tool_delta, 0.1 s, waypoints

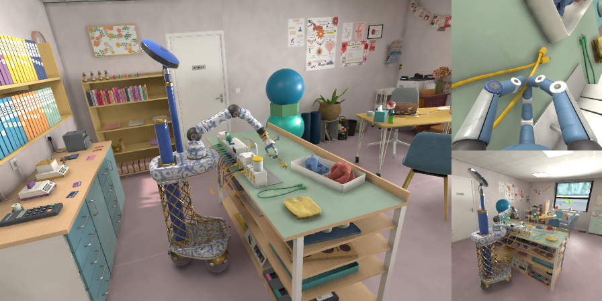R 328 751 1739, 36 71 -61, -67 -26 -70, 4, tips 0 -10 146, 8 5 146, -9 6 146. Base. Camera 1660, -3 36 93, 100 8 0

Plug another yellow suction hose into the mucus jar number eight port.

R548533467498499517496t500502499i498498499m503497499 B500500500
